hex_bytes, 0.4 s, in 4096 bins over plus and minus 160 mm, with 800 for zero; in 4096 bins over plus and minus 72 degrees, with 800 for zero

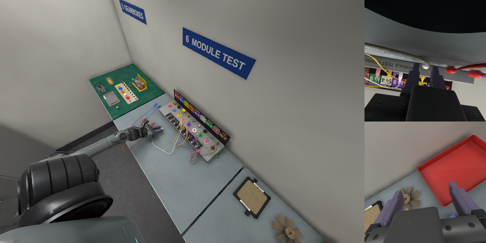R 501 577 -218, 71 67 20, 27 0 -96, 94. L -166 778 481, 70 50 51, -59 0 81, 25. Base. Head 50 55. Camera 800, 0 82 58, 100 0 0

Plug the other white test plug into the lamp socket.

80080080080080080000080E7FF826800800800FFF800800800800800
